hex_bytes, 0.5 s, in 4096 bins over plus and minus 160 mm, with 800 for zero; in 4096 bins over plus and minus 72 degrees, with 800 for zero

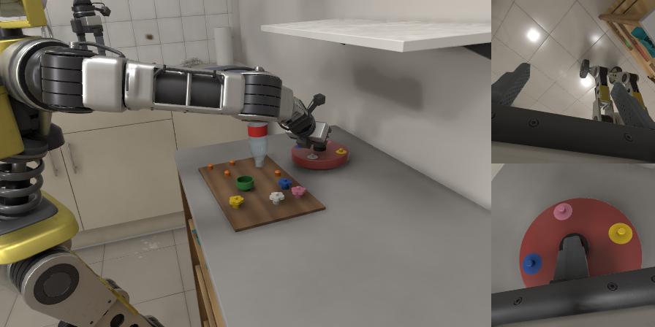R 192 398 1023, 44 67 60, 80 1 -60, 0. L -508 127 1256, 0 100 0, 73 0 -69, 110. Base. Camera 450, -3 40 92, 100 7 0

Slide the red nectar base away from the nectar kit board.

658AB66397B77FF84FFFF7F47F5805800800800000800800800
